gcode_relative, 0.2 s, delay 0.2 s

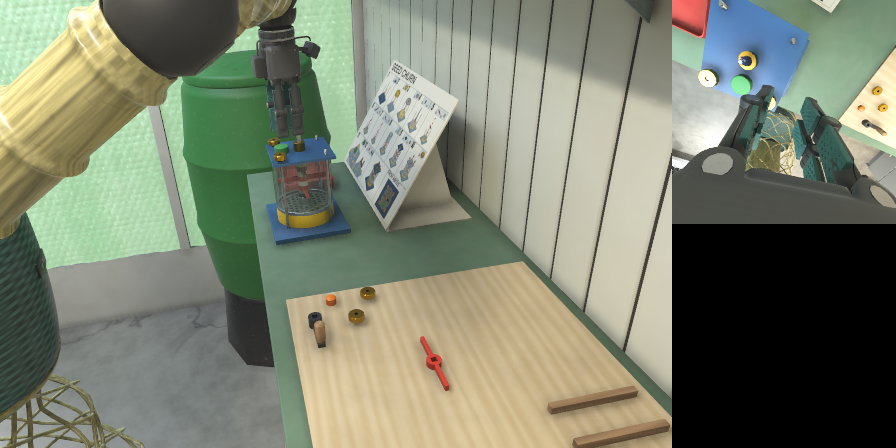R 665 69 249, 0 0 -100, 2 -100 0, 36. Base. Camera 445 -900 555, 26 84 -47, 94 -33 -6

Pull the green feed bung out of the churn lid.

G91 G1 X0.5 Y16.2 Z-9.9 A0.0 B0.0 C-1.4 S35.5
